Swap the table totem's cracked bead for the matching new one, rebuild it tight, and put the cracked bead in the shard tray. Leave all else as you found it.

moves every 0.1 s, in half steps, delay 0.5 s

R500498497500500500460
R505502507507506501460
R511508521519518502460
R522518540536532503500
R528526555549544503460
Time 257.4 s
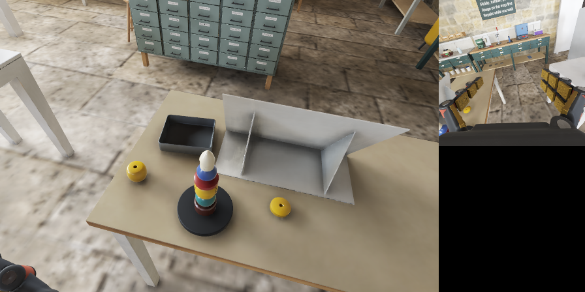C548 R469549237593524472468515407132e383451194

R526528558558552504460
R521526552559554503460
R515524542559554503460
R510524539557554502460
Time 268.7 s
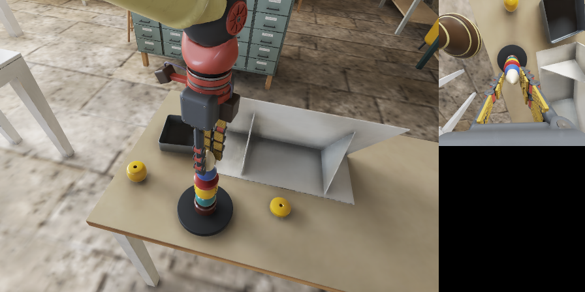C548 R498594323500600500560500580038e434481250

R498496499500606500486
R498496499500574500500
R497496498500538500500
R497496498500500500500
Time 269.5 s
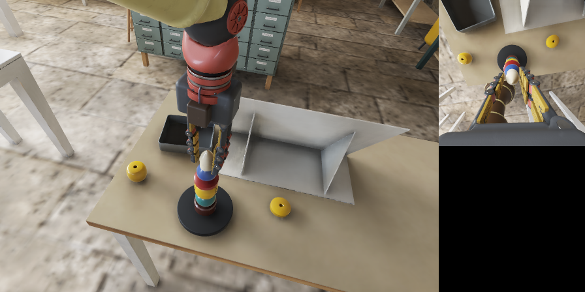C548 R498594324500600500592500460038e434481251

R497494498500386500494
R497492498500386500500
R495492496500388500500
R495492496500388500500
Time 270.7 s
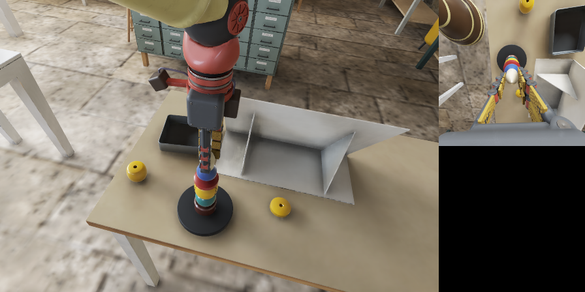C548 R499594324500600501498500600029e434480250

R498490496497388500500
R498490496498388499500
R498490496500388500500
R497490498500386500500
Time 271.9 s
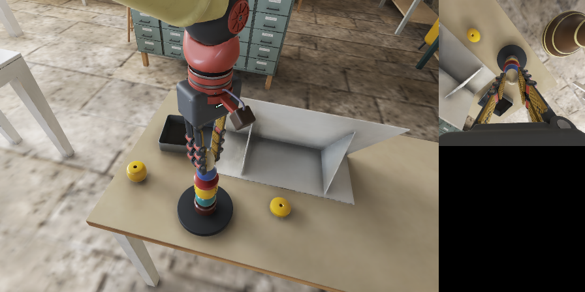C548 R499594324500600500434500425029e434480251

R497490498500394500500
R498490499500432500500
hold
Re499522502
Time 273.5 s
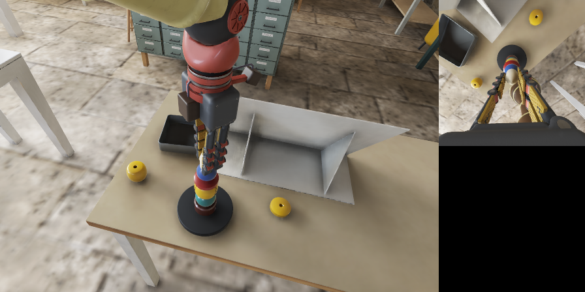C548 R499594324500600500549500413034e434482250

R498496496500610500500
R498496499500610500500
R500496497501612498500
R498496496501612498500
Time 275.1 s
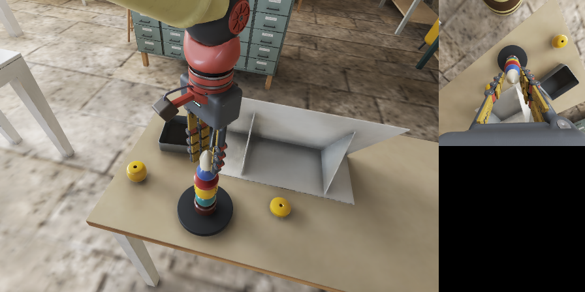C548 R499594323500600500440500580038e434482250

R496496499501612498500
R497496498501612498500
R497496498500612500500
R498496499500610500500
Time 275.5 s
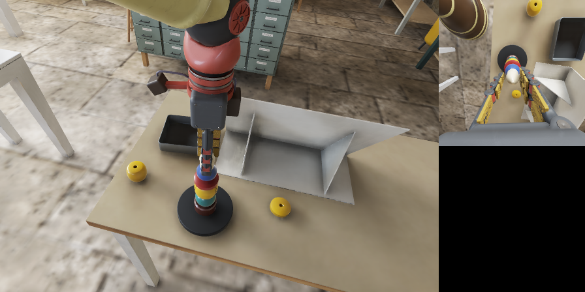C548 R499594323500600500525500597038e434481250

R498496499500610500500
R497496498501612498500
R497496498501606498486
R497496498501574498500
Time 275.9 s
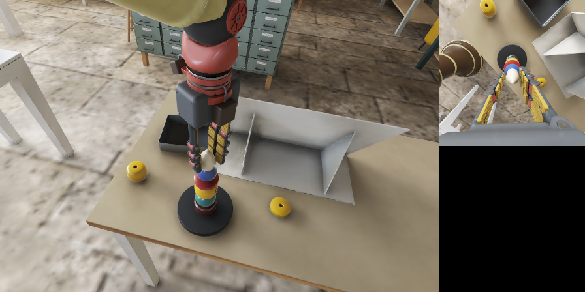C548 R498594323500600500587500550038e434481250

R498496499500538500500
R498496499500500500500
R498496499500470500500
R497494498500434500500
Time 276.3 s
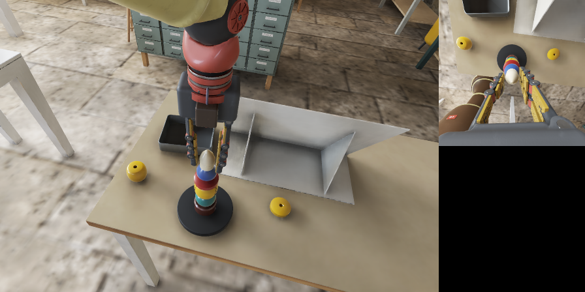C548 R499594323500600500597500475038e434481250

R498494496500406500500
R498494496500390500500
R497494495500388500494
R497492495500388500500
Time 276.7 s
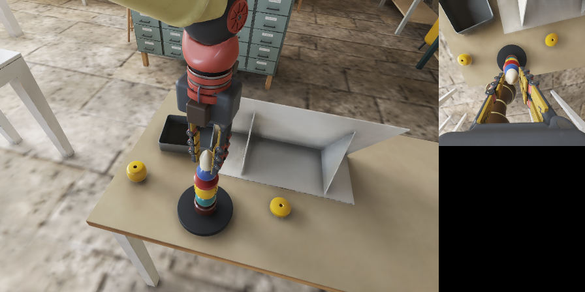C548 R499594323500600500595500468030e434481251

R497492495500388500500
R497492495500388500500
R497492495499388502500
R497492495499388502500
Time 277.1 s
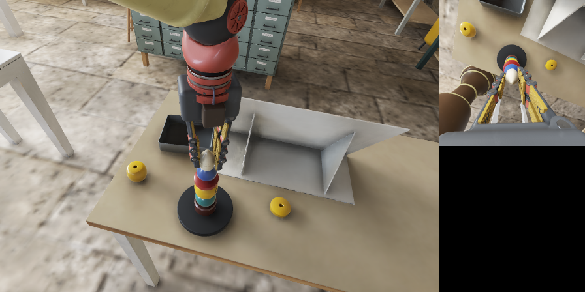C548 R499594323500600500596500529029e434481250

R497490495500388500500
R497490495498388499500
R497490495498388499500
R498490496497388500500
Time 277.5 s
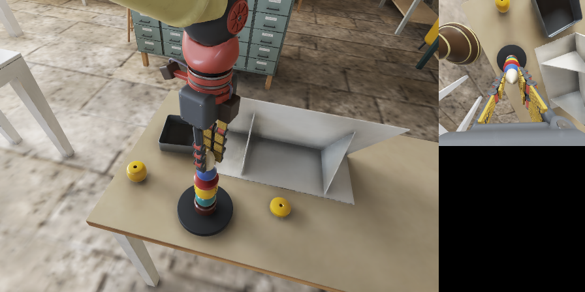C548 R499594323500600501537499593029e433480250

R498490496497388500500
R498490496498388499500
R499490494500386500500
R499490494498386499500
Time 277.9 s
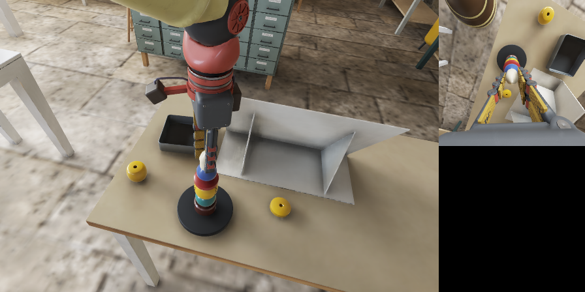C548 R499594324500600501459499591029e433480250

R498490496498388499500
R498490496498388499500
R498490496500388500500
R498490496500388500500
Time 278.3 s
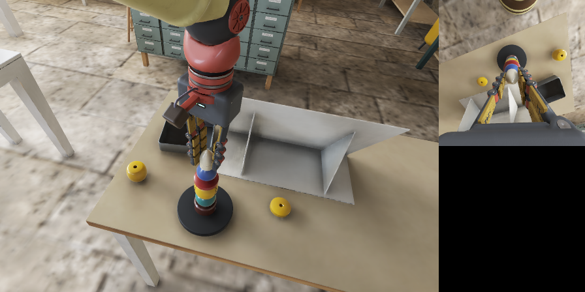C548 R499594324500600501410500544029e434480250

R498490496500388500500
R498490496498388499500
R498490496498388499500
R498490496500388500500
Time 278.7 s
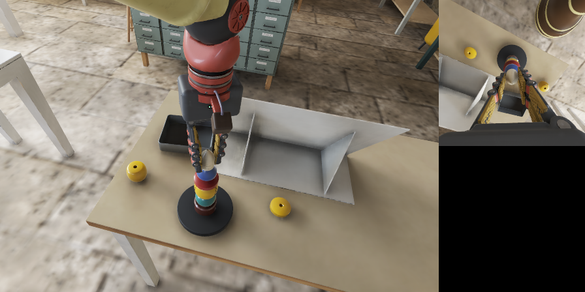C548 R499594324500600500410500456029e434480250

R498490496500388500500
R498490496500388500500
R498490496500394500500
R498490496500432500500
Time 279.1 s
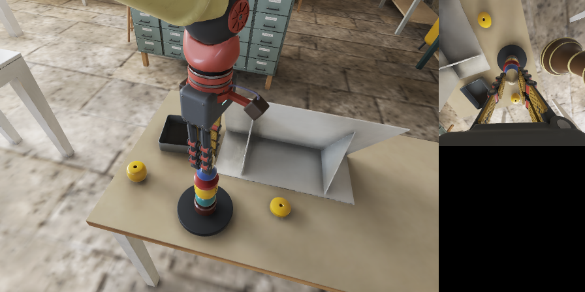C548 R499594324500600500459500409029e434480250

hold
R498490496501496498500
Re502522504
Re502526504
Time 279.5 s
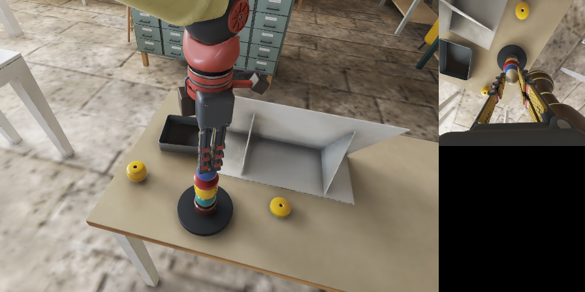C548 R499594324500600500537500407029e434480250

Re502522507
Re504518508
Re504518508
Re504518508
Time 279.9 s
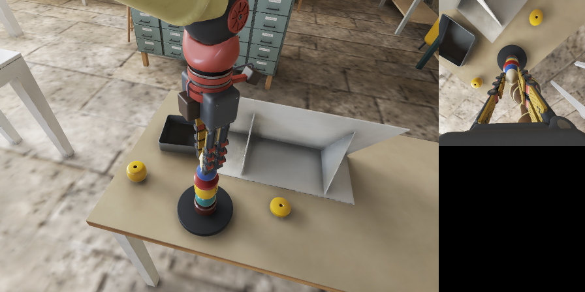C548 R499594324500600500555500417029e434480250

R500490497500500500515
R500492497500496500509
hold
R498494499500510500500
R498498499500534500500
R497502500500568500500
R498498499500594500500
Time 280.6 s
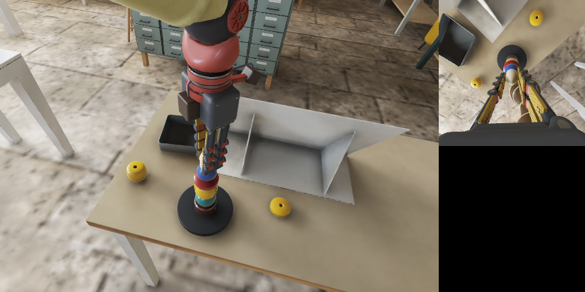C548 R499594324500600500556500417029e433481250

R497496498500608500500
R498496496500612500500
R500496497500612500500
R500496497500612500500
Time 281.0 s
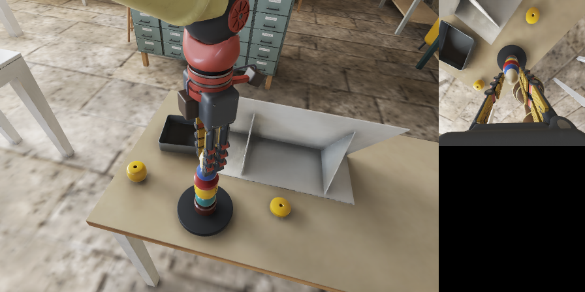C548 R499594324500600500536500407038e434481250

R498496499500612500500
R497496498500612500500
R498496496500612500500
R498496496500612500500
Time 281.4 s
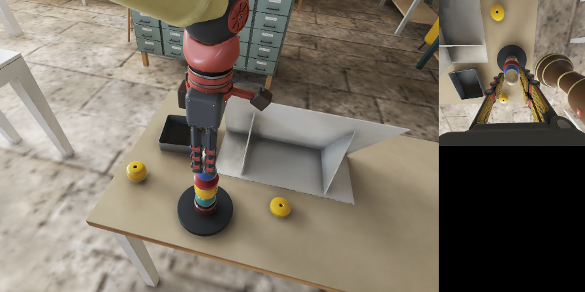C548 R499594323500600500460500408038e434481250

R498496496501610498500
R497496498501610498500
R497496498500612500500
R497496498500612500500
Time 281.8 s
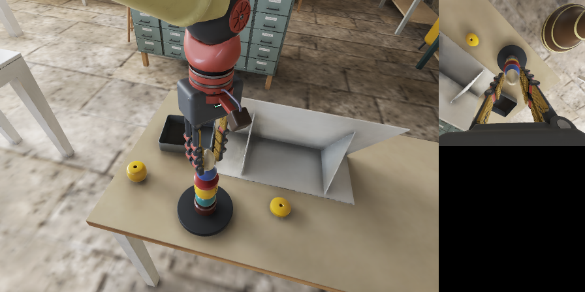C548 R499594323500600500406500465038e434481250

R498496496500612500500
R498496496500612500500
R498494496500612500500
R497496498500610500500
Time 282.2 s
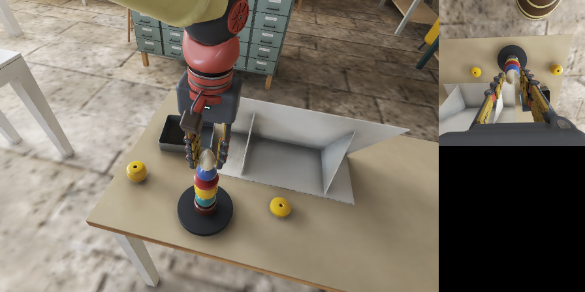C548 R499594323500600500409500542038e434481250

R497496498501610498500
R497496498501612498500
R497496498503612500500
R496496499502612501500
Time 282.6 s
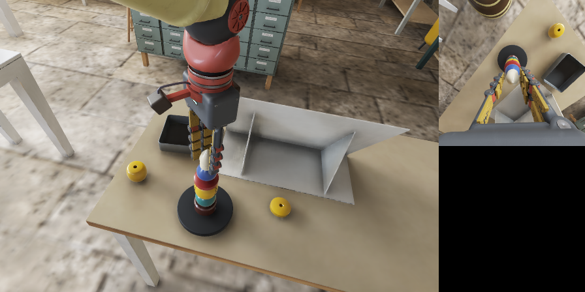C548 R499594323500600500467500594038e434481250

R497496498500612500500
R497496500500612500500
R496496499501612498500
R497496498501610498500
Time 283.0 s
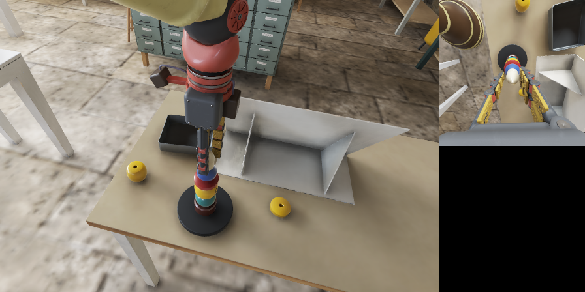C548 R499594323500600500544500590038e434481250

R497496498500610500500
R498496499500606500486
R498496499500576500500
R498496499501538498500
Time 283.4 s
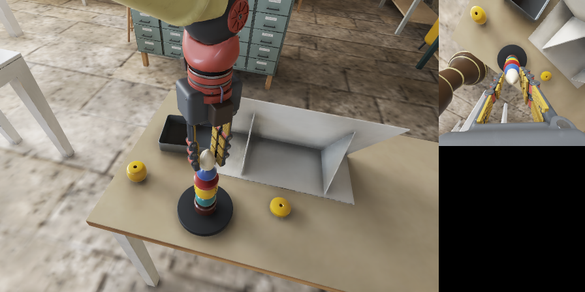C548 R499594323500600500595500531038e434481250

R498496496501500498500
R498494496500470500500
R497494498500434500500
R495494496500404500500
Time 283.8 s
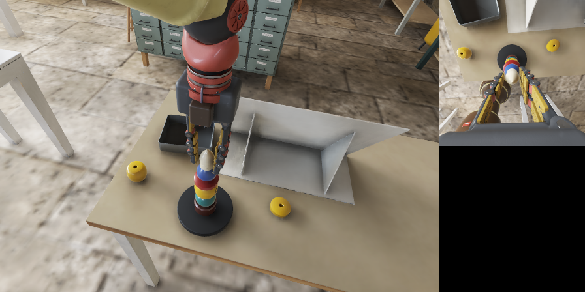C548 R499594324500600500593500463038e434481251

R497494495500390500494
R497494495500386500500
R497492495500386500500
R497492495500388500500
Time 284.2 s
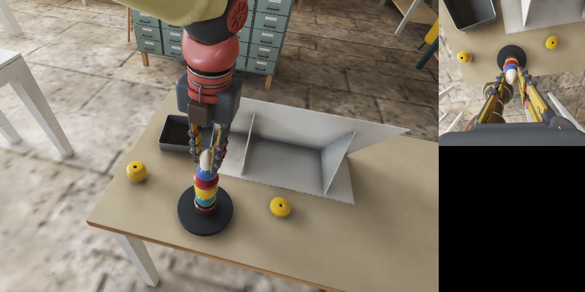C548 R499594324500600500598500479029e434481250

R497492495500388500500
R497492495498388499500
R497492495498386499500
R498490496497386500500
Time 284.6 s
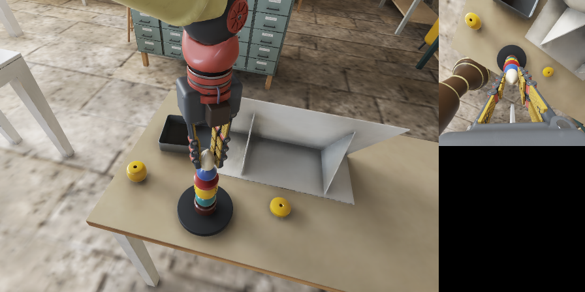C548 R499594323500600500583500555029e433480250

R498490496499386502500
R498490496499388502500
R498490496500388500500
R498490496498388499500
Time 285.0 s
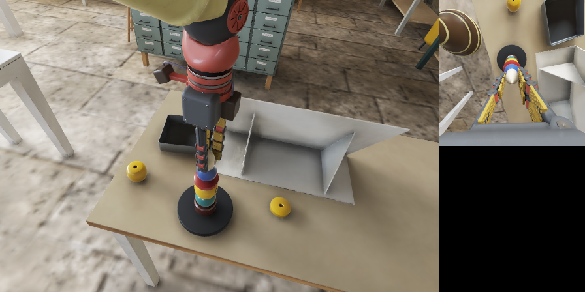C548 R499594323501600501519499598029e433480250

R498490496498386499500
R498490496500386500500
R498490496500388500500
R498490496498388499500
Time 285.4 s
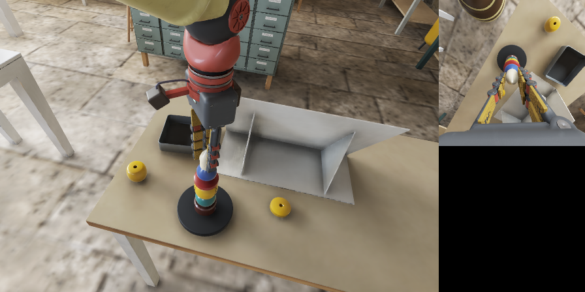C548 R499594324500600500451500587029e434480250

R498490496498386499500
R498490496498386499500
R498490496500388500500
R498490496500388500500
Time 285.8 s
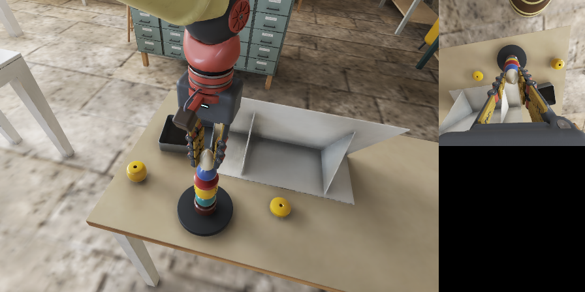C548 R499594324500600500401500516029e434480250

R498490496500386500500
R498490496498386499500
R498490496498388499500
R497490498500388500500
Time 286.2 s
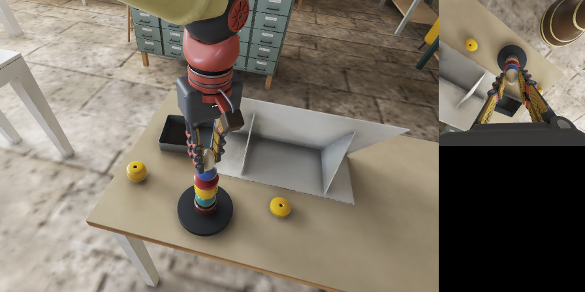C548 R499594324500600500420500441029e434480250

R497490498500386500500
R498490496500394500500
R498490496500432500500
R497490498500472500500
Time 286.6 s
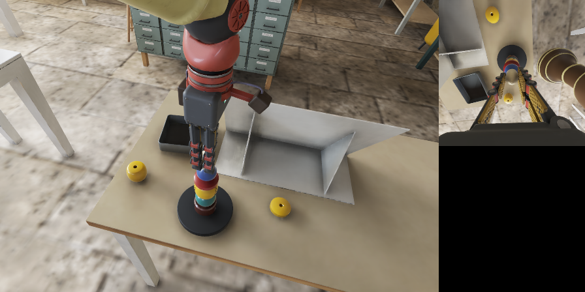C548 R499593324500600500487500401029e434480250

hold
hold
R497492498500496500515
R497494498500494500509
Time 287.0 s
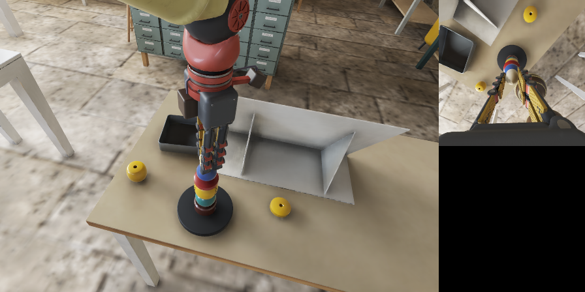C548 R499593324500600500550500413029e434480250

R498494496500510500500
R498496496500534500500
R500496497500566500500
R498496499500594500500
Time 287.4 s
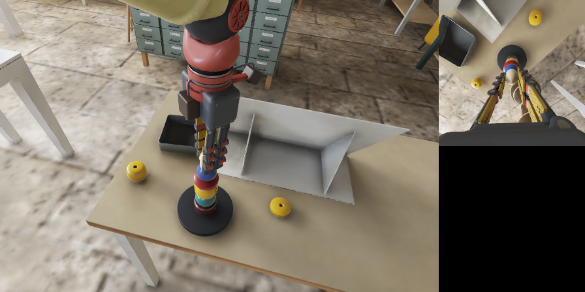C548 R499593324500600500555500416029e434480250

R500496500500610500500
R498496499500612500500
R500496497501612498500
R498496496501610498500
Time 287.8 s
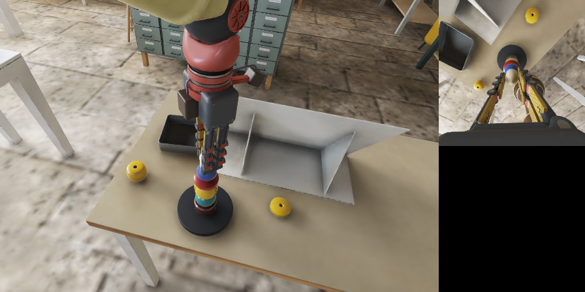C548 R499593323500600500536500407036e434480250

R498496496500610500500
R497496498500612500500
R498496499500612500500
R498496499500612500500
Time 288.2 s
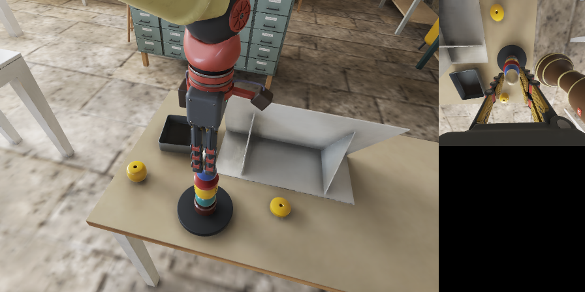C548 R499593324500600500468500405038e434480251

R498496496500610500500
R498496496500610500500
R498496496500612500500
R498496496501612498500
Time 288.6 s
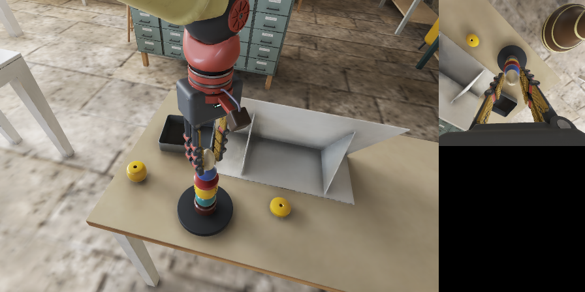C548 R499593323500600500406500465038e434480251

R498496496501612498500
R497496498502610501500
R497496498502610501500
R497496498500612500500
